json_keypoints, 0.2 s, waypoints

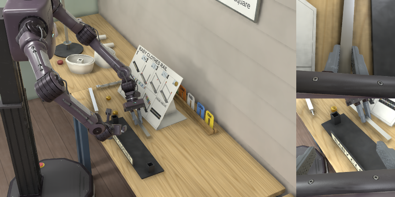R 393 -252 153, 20 82 -53, 98 -21 5, 110. L 535 -47 17, 20 -61 -77, -95 -32 0, 20. Base. Camera 382 -1884 1430, 9 82 -56, 99 -11 0
{"right": {"points": [369.2, -350.6, 217.1, 329.9, -238.5, 149.8, 457.0, -265.2, 156.8]}, "left": {"points": [510.6, 26.2, 109.7, 516.2, -52.9, 17.5, 553.7, -40.3, 17.4]}, "base": [0.0, 0.0, 0.000]}

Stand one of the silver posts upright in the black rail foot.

{"right": {"points": [369.4, -350.2, 217.1, 330.1, -238.2, 149.7, 457.2, -264.8, 156.9]}, "left": {"points": [510.6, 27.2, 108.9, 525.3, -49.8, 17.5, 544.6, -43.3, 17.4]}, "base": [-0.2, -0.1, 0.000]}
